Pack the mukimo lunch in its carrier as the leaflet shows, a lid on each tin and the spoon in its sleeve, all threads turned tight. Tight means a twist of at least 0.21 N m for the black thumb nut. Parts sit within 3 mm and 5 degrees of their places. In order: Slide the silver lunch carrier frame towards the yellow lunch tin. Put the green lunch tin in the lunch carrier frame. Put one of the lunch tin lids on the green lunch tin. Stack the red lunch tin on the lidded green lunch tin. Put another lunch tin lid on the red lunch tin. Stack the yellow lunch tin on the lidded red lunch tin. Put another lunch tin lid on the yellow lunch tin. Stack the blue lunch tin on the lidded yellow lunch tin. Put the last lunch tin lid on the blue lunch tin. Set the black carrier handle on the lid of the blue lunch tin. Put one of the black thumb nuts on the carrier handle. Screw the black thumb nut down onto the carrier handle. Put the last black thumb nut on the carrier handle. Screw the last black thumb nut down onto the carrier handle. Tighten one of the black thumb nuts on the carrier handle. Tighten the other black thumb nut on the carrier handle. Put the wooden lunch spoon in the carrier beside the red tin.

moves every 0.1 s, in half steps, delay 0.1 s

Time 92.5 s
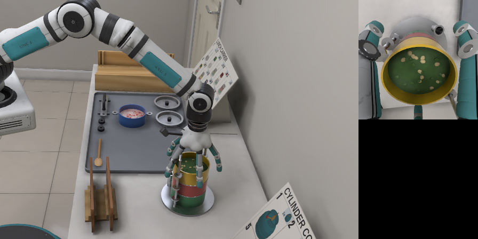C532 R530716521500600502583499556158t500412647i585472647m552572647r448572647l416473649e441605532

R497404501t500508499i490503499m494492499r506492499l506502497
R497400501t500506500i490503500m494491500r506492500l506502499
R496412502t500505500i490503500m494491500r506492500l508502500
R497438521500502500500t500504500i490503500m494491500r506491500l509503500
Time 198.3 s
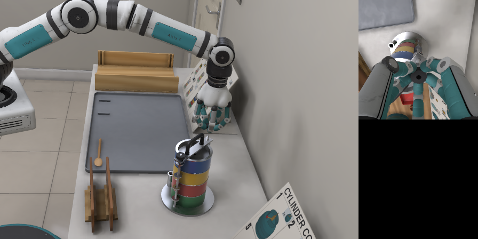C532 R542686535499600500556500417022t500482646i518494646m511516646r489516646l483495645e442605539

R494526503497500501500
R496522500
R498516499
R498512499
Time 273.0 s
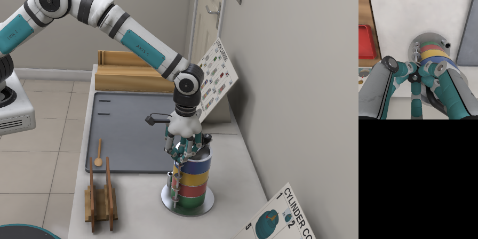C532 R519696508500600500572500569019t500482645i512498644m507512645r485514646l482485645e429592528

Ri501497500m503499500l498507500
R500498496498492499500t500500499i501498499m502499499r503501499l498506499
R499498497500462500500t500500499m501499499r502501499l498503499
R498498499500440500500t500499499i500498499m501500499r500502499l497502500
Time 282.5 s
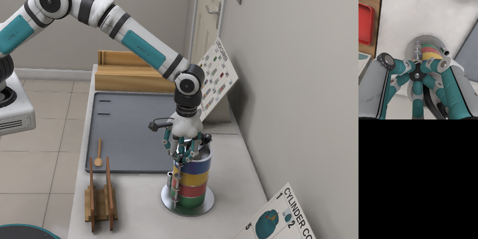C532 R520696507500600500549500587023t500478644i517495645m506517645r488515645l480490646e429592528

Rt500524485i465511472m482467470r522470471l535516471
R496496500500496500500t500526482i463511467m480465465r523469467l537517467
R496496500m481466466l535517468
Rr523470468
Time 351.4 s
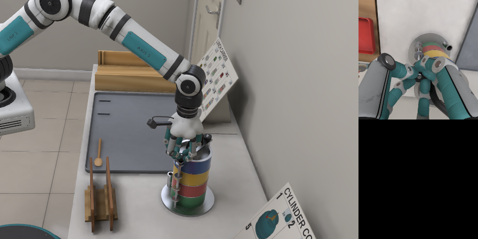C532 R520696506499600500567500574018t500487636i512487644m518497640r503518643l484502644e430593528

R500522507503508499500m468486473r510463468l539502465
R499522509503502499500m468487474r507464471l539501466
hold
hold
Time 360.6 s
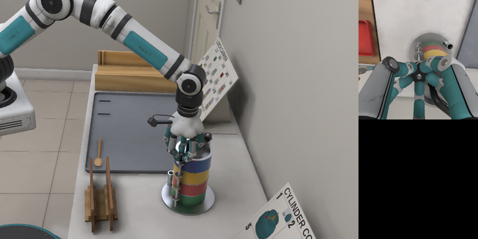C532 R520697508499600500568501573020t500483645i518493643m514514643r491515643l483495643e430593529

Ri478510485m481486486l521502488
hold
hold
hold
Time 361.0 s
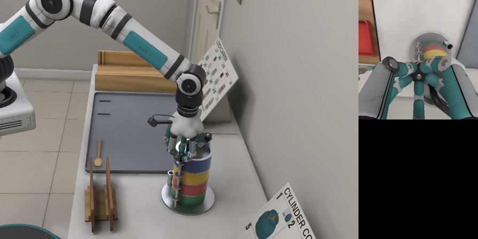C532 R520697508499600500568501573020t500483645i518494643m513514643r491515643l483494643e430593529

Rr510478484
Rm481485485l519505487
hold
Rt501520487l519507487
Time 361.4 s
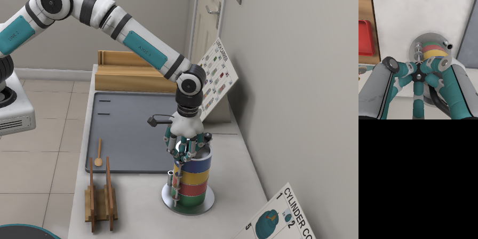C532 R520697508499600500568501573020t500483645i518494643m512515643r490515643l484492643e430593529

Rt501518489i481507488m486486488r510481487l516506490
Rt500508496i492503496m493494496r504492495l507503496
R499494502501502498500t500499500i499500500m499500500r500499500l500499500
Ri501500500m500501500r499500500
Rr499500500l500500499
Rt500500499i500501499m500501499r499501499l500500499
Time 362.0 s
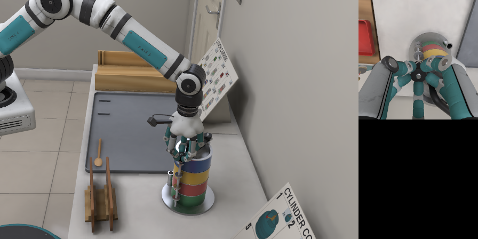C532 R520697508500600500568500573023t500481646i519493644m513515644r489516644l483491644e430593529

Rt500499499i501500499m501502499r499502499l499500499
Rt500498499i502500499m501503500r499502500l498500500
Rm501502500l498500500
R497500501500488500500m500501500r500500501
R497500501500474500500t500497500i502499501m500501501r499501501l498500501
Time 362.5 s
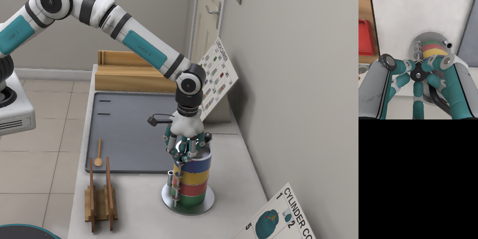C532 R520696508500600500569500573028t500478645i522493643m514518643r488517644l480491643e430592529

R497500501500466500500t500496501i502499502m501502502r498502502l497500502
R496498500500466500500i502499503m501502503r498503502l496501503
R496498500500476500500t500498501i502499502m501502502r498503502
Rr498502501l497501502
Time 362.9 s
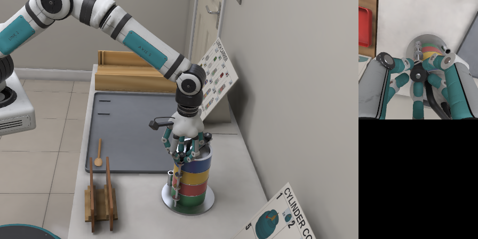C532 R520697508500600500551500586034t500474646i524492645m515520645r486519645l477491645e430593529

Ri501500501m500501501
Rt500499500r499501500l499500500
Rt500501500r501500500l501500500
Rt500504500i496501500m498497500r503496500l505501500
Ri495502500m497496500
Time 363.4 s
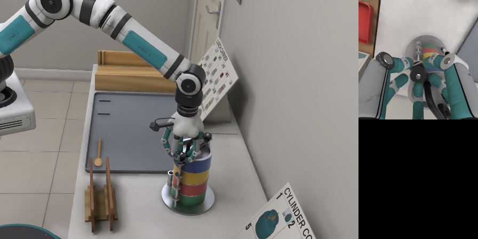C532 R520697508499600500547500588037t500474646i525492647m516521647r485521646l475492647e430593529

Rt500505500i495502500m497496500r503496500l505502500
Rt500505500i495502500m497496500r503496500l505502500
Rt500505500i495502500m497496500r503496500l505502500
Rt500503500i494502500m496496500r502498500l506502500
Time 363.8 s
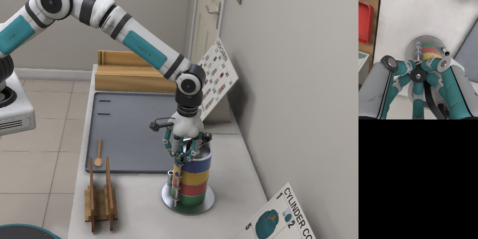C532 R520697508499600500547500588025t500480647i520494647m513517647r488517647l481494647e430593529

Rt500499499i499500499m498497499r500500499l501500499
Rt500510495i486504492m492489492r509488492l514504492
Rt500520488i472509480m484477481r517476481l528509480
Rt500529481i462512468m478469469r523468469l538512468
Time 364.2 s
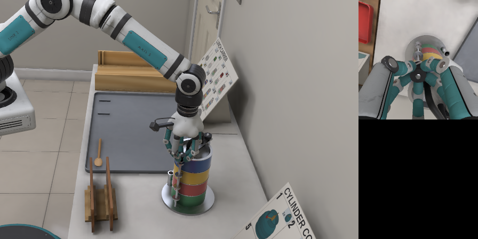C532 R520697508499600500547500588022t500481646i518494647m511515646r489515646l482494647e430593529

R497498501498498499500m478470470r523469470
Ri464513470
hold
R500496500500502500500r524471471
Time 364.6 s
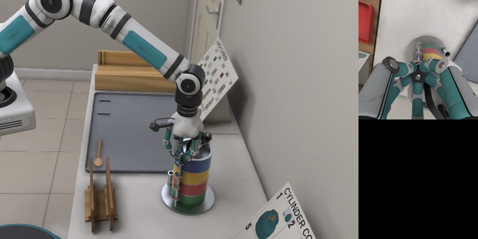C532 R520697508500600499547501588020t500483646i517493646m510514646r488514646l483495646e430592529

R500496500500512500500
R499496502501526498500i465514471l537509470
R497496501501534498500
R497496501500536500500
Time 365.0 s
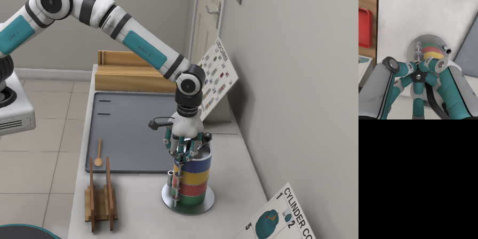C532 R520697508500600500558500582019t500483646i517492646m512513646r490515646l483497646e430593529

R497496501500526500500i466517470m475472471r520469471l538505470
Ri466520470l537503471
Ri467522470m472474471r517468472l537501471
hold
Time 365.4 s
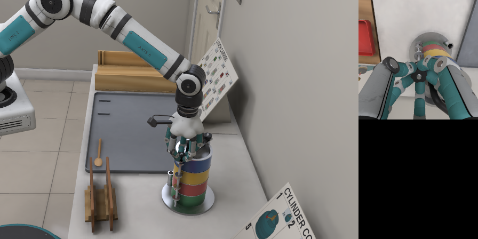C532 R520697508500600500569500573020t500483646i516489646m514512646r493516645l484498646e430593529

Ri467523470m471474470l538500471
hold
hold
Ri467523470m472474470r518468472l538501470
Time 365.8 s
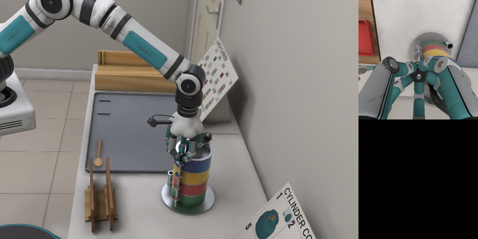C532 R520697508500600500569500573019t500483646i516491646m513513646r491515646l484497646e430593529

hold
hold
hold
hold
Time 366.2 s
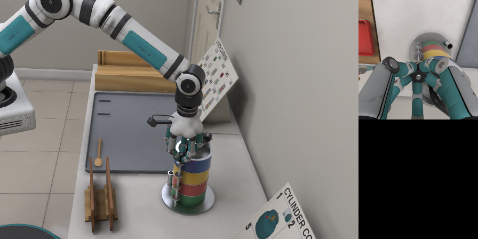C532 R520697508500600500568500573019t500483646i517494646m510515646r487513646l483494646e430592529

Ri467520470m477471470r524472471l538505469
hold
Rt500525483i468514472m481469472r527475472l536509471
R502496501500502500500t500513493i483508489m490484489r514487489l520504488
R502496501500504500500t500499500i499500500m499500500r500499500l501500500
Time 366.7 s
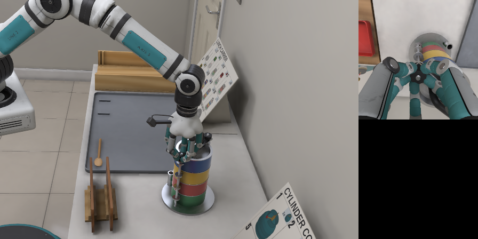C532 R520697508500600500568500573020t500483646i517497646m507517646r484510646l483492646e429592529

Ri500501500m500501500r499500500l500499500
R500496500501500498500i501501500r500500499
Rt500501499m500501499r500500499l500500499
R498498499500502500500t500500499i501501498m500501499r500501499l500500499
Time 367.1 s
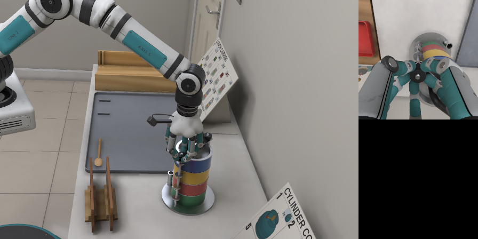C532 R520697508500600500569500572024t500480647i519495647m508518646r483511646l481492647e430592529

Rt500496499i505500499m503504500r498505500l495498499
R500498500500498500500t500494499i507498499m505505500r500508500l493499499
R498498499500488500500t500493500m507505501r501507501l494500500
R497498501500474500500t500497501i503498501m506504501r502505501l497501501
